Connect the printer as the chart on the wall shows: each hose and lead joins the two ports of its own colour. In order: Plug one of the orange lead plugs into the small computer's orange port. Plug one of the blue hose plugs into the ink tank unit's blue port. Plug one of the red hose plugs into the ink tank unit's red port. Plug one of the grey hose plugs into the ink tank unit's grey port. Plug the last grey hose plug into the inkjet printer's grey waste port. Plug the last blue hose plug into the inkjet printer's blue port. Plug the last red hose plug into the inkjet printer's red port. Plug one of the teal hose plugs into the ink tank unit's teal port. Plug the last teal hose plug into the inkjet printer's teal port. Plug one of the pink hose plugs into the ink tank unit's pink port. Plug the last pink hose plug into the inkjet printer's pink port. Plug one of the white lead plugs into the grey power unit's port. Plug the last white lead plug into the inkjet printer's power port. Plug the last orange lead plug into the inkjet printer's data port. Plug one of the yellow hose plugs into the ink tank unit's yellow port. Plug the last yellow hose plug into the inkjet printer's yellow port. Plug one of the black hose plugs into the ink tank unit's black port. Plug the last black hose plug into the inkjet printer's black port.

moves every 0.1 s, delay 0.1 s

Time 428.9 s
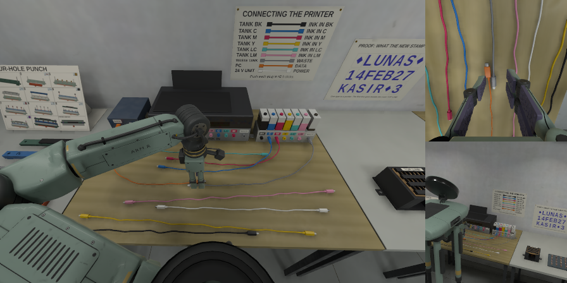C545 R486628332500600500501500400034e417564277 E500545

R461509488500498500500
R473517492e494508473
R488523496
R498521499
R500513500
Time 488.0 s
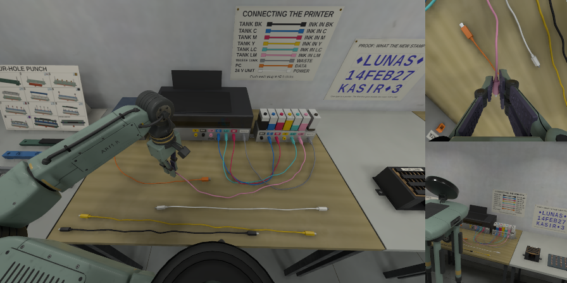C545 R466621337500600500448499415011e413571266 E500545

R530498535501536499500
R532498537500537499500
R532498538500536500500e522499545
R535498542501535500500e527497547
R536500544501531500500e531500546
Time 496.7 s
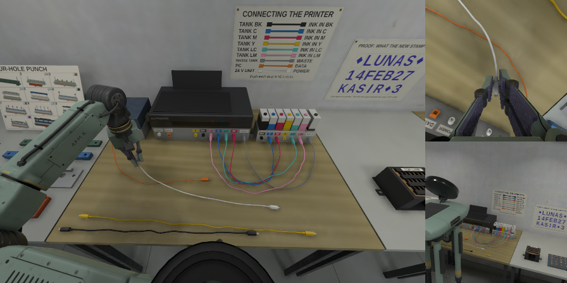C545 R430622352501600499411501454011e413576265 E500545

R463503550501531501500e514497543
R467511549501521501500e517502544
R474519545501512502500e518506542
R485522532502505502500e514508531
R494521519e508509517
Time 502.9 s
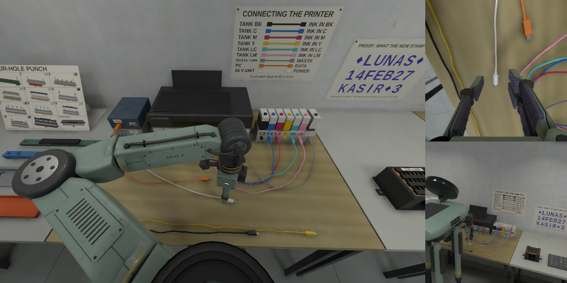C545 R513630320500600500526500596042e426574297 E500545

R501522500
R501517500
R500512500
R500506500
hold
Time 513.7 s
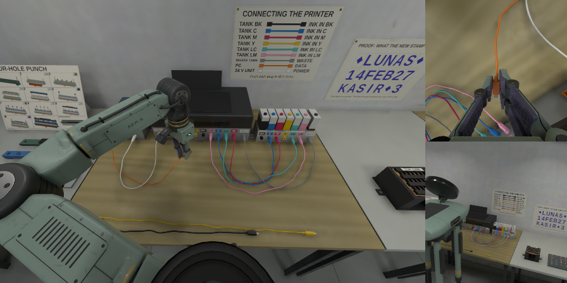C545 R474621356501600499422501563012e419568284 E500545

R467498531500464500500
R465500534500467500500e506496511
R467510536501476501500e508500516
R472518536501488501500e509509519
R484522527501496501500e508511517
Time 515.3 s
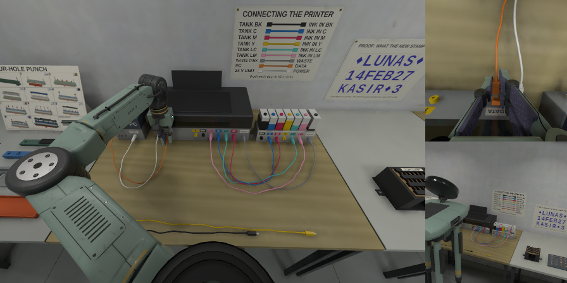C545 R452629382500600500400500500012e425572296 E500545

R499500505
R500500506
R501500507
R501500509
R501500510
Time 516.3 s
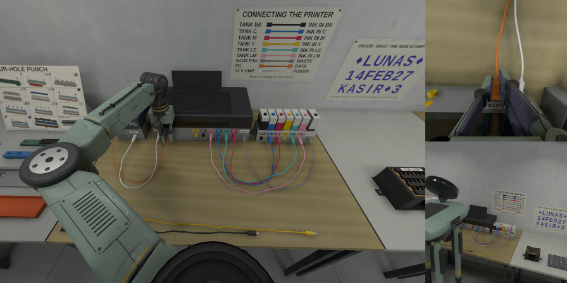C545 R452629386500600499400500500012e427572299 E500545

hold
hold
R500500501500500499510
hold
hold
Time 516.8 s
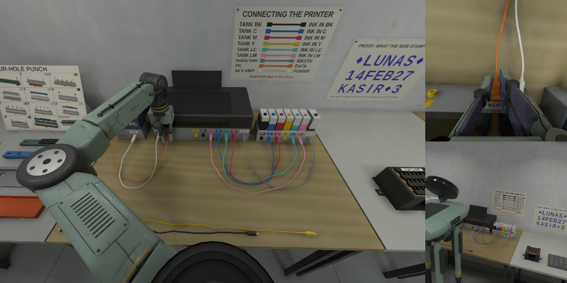C545 R452629385500600500400500499016e427572298 E500545

hold
hold
R500500500
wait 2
R500489500
R502479497500501500528e501487500
R511475485e496484491
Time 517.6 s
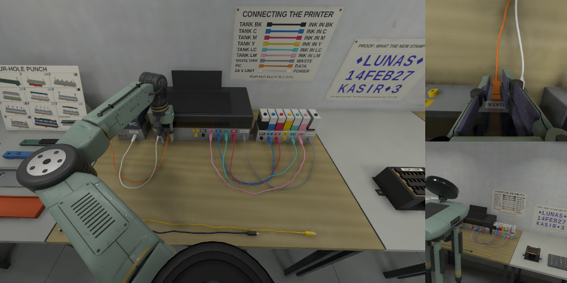C545 R452628385500600500400500499022e427572298 E500545

R523478471500502501500e492487485
R536486464500507500500e491490483
R544496464499512500500e494494488
R550501462499516500500e496499493
R551502462499518499500e498501497
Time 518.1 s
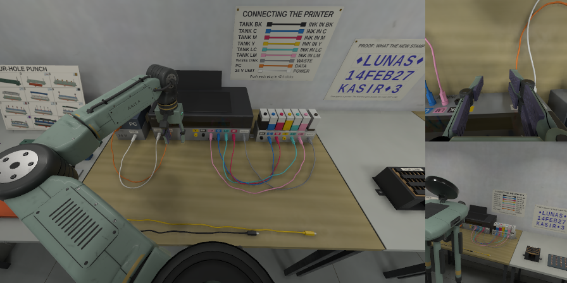C545 R464618373500600501400500507048e424565292 E500545

R550502463499520499500e501501502
R550502463499521499500e503502506
R550502463499523499500e506501510
R550502463499524500500e509500515
R551502463499525500500e512501520
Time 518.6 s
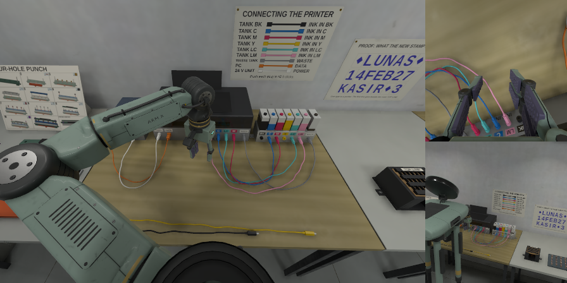C545 R494619351500600501411499546050e425565293 E500545

R551502463499525499500e515501523
R551502462499525499500e520500527
R549502463499525499500e526499530
R550502463499525499500
R551502463500525499500
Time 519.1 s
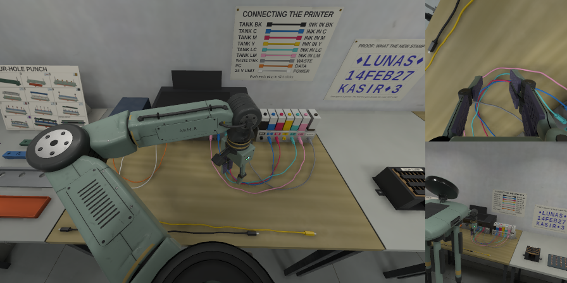C545 R521620331500600500442499581050e434564306 E500545

R551501463500524500500
R550501463499523500500e550495536
R550502462499521499500e555495533
R550502463499519499500e559496530
R550503463500517499500e565494525
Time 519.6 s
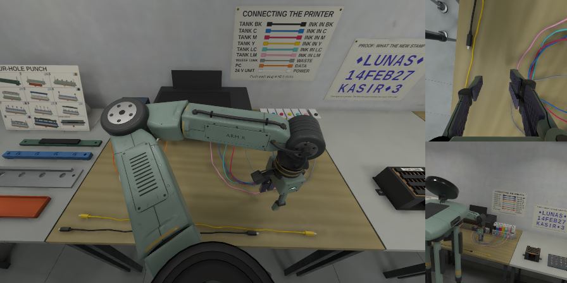C545 R548621310499600500482500598050e460562326 E500545

R549506464500516499500
R537512473499511499500
R524517483499506499500
R511512492500503499500
R503504498500501499500
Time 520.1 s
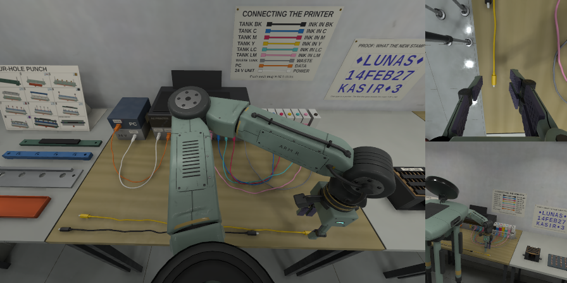C545 R570626294499600500506500600050e490562336 E500545

R500500500
hold
R501502500500500500468
R501509500
R502517500
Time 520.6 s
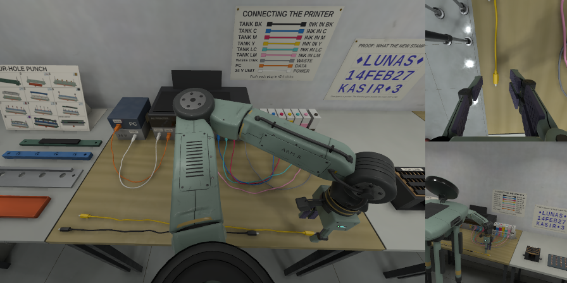C545 R571628293500600500507500600049e491563336 E500545

R501521500e502508502
R501521500e504507501
R501517500
R500512500
R500506500
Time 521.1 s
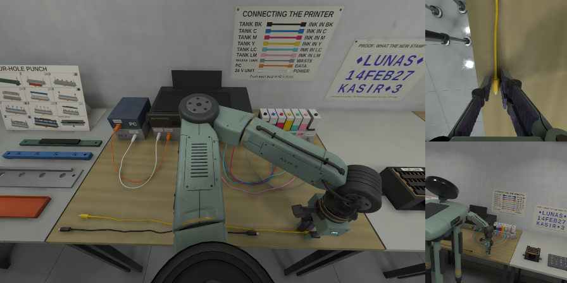C545 R572638294500600500507500600018e493567337 E500545

hold
hold
R500502500500500500491
R500502500500500500491
R500503500500500500491
R500502501500499500486
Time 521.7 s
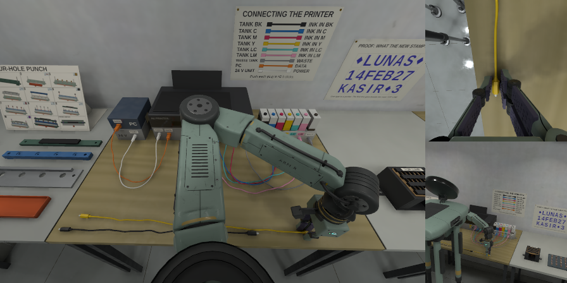C545 R572639293500600500508500600014e493568337 E500545

hold
R500502501500500500500
hold
hold
hold
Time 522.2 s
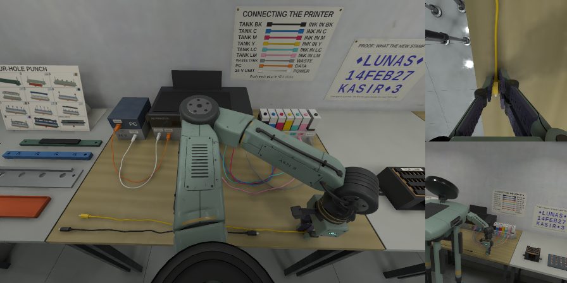C545 R572639294500600500507500600011e493568337 E500545

hold
R500486501500498500500
R500471506500494500500
R502463520500485500500e489479495
R505464536500476500500e486479494
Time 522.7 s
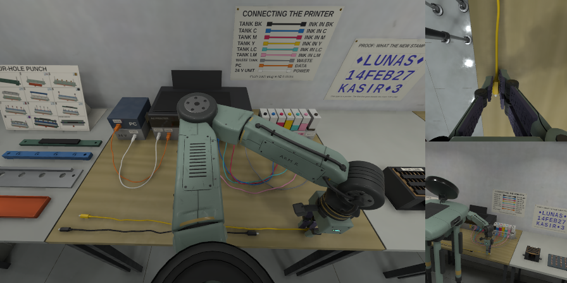C545 R572633295500600500503500600011e492565336 E500545

R506476550500469500500e486487495
R506491556500465500500e489494497
R506499557500464500500e494496498
R507500554501464500500e499497499
R506500554501463500500e502496499
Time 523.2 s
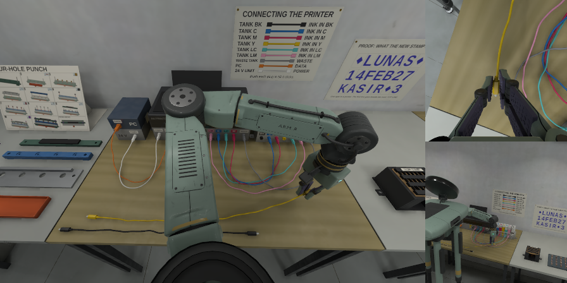C545 R575623320500600499449501586011e485559334 E500545

R506500554501463500500e505497500
R507500555501463500500e509498501
R507500556501464500500e513500502
R508501559501467500500e517503503
R507504560501471500500e520505503
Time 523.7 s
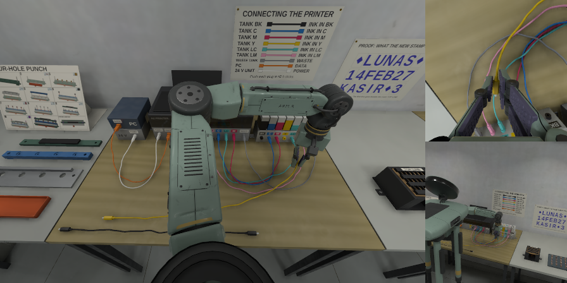C545 R578622350500600499406500533011e489558335 E500545

R506512557501480500500e522511504
R505520550501490500500e522515504
R504522534502496499500
R502520520
R501512508
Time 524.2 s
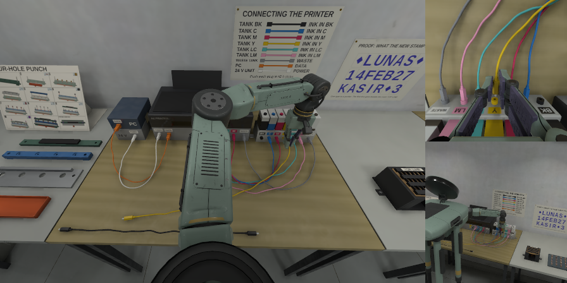C545 R581629377500600499400500501011e501564337 E500545

R500505502
hold
hold
R502500501500499500500
R503500502500497500500
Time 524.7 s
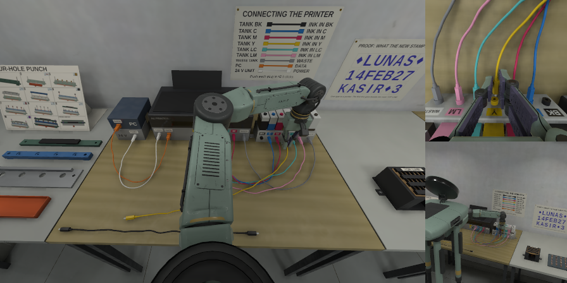C545 R581632380500600500400500501011e501566337 E500545

R502500503
R500500505
R500500507
R500500508
R500500508
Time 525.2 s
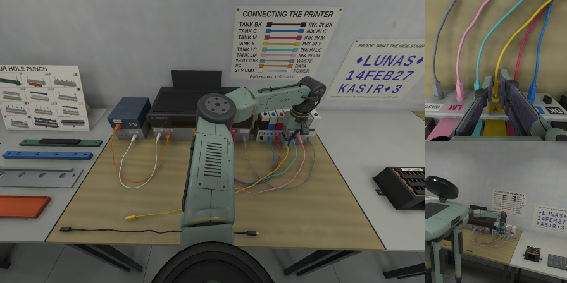C545 R582632381500600500400500499011e503567337 E500545

R501500510501500500500
hold
hold
R500500501
R500500498
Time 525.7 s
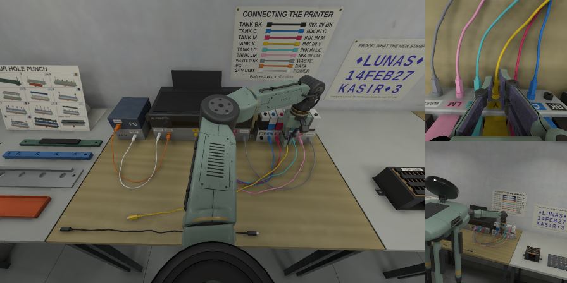C545 R582632383500600499400500499011e505568337 E500545

R500500498
hold
hold
R500500499
R500500500499500500511
hold
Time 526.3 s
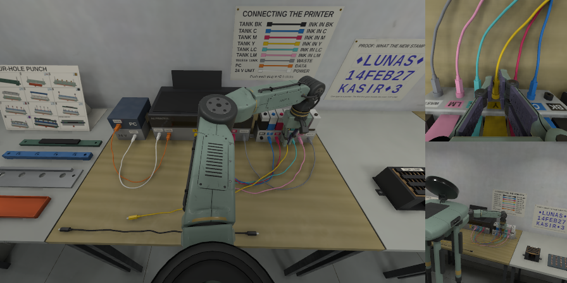C545 R582632383500600501400500499011e503567337 E500545

hold
hold
hold
hold
R500489500
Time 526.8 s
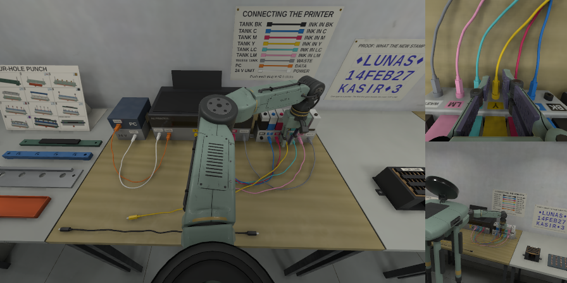C545 R582632383500600500400500499022e504568337 E500545

R498479498500500500528e498486498
R485474486500499500500
R470478473500497500500
R456486469500492500500e445483491
R446495469500487501500e439485486
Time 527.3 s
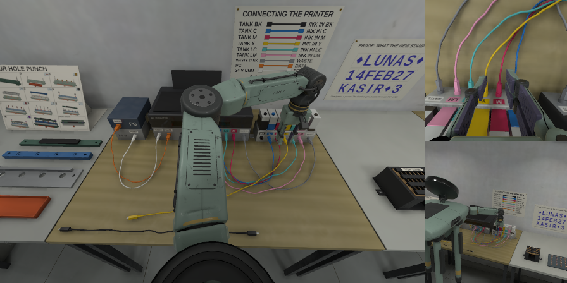C545 R573622375501600501400501495039e494561336 E500545

R440500468499483501500e436488481
R440500468499481500500e439490477
R440500469499479500500e442490472
R439501469498477500500e443489466
R440501469498476500500
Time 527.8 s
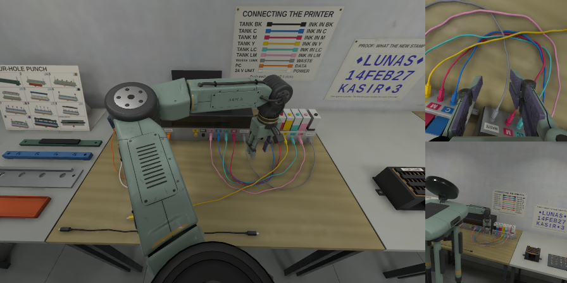C545 R541621358500600501407501462050e461554324 E500545

R440501469499475500500
R441500469499474500500
R439500468499473501500e451509450
R439500469499473501500e455511445
R441501470499474500500e462502438
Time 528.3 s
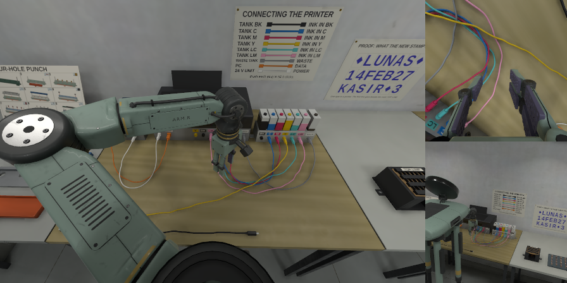C545 R509622341500600501436501424050e433552299 E500545

R441501469499474500500
R440500469499474500500
R440501469499475500500
R440501469499476501500e488501426
R440501469499478501500e495501427
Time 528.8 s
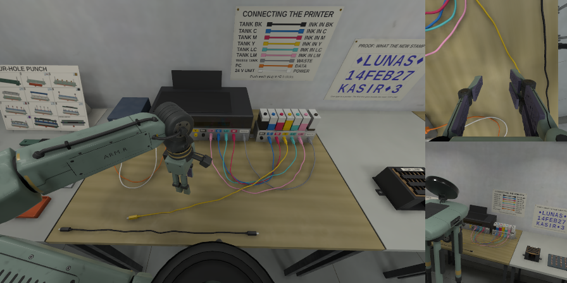C545 R477622324501600501478501402050e416554262 E500545

R441500469499480500500e501504429
R440501469499481500500e506506433
R442504470500483501500e510508439
R454512476500488501500e509510456
R469518484499493501500e505511475
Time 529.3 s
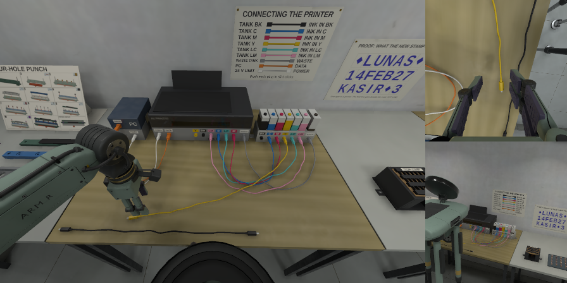C545 R446623308501600501513501401050e417557224 E500545

R484513493499496501500e502505490
hold
hold
hold
R501509501500501500467
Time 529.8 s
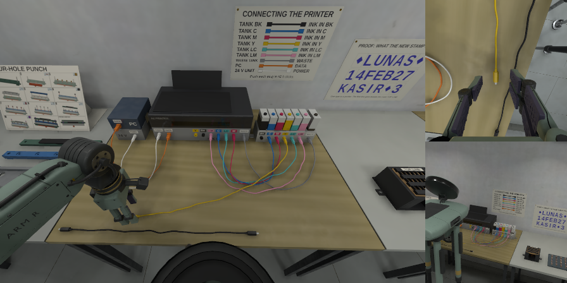C545 R440627305500600500517500402050e419560217 E500545

R501518500
R501522500
R501521500
R501517500
R500512500
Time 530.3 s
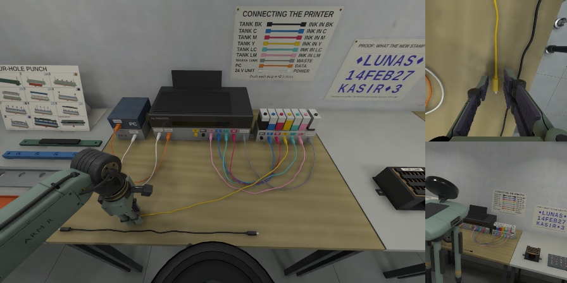C545 R440637305500600500517500401024e417564218 E500545

R500506500
hold
hold
R500503500500500500491
R500503500500500500491
R500503500500500500492
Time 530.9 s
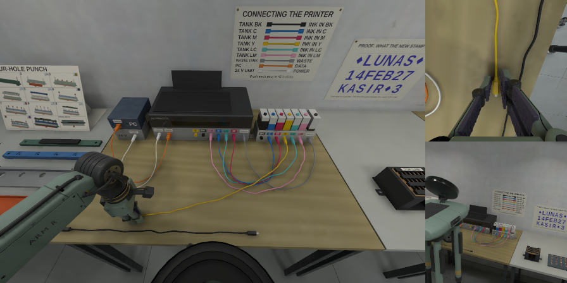C545 R440639305500600500516500401016e417566219 E500545

R500502500500500500487
hold
hold
hold
hold
